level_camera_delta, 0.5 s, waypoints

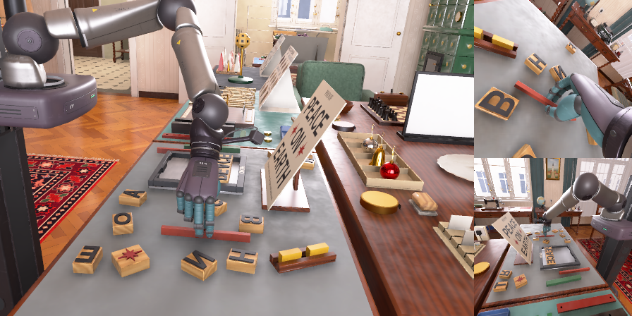R -40 411 667, 0 100 0, -8 0 -100, 13, tips 16 32 125, 24 60 126, 6 60 126, -10 40 66, -21 39 59. Base. Camera 434, 2 36 93, 100 -5 0

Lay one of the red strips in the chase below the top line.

R500503500500500500487t500511497i499493498m500493498r500500497l500501497 B500500500
